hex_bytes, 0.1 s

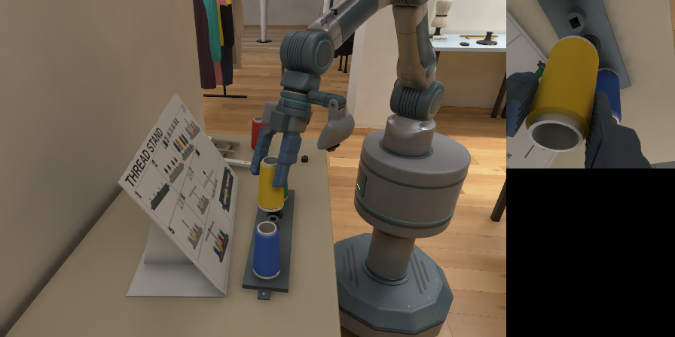R 42 382 594, -22 93 -28, 68 -6 -73, 48. Base. Camera 558, -1 51 86, 100 2 0

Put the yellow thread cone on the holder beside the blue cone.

7D383B84E80C7FF7ED934800800800
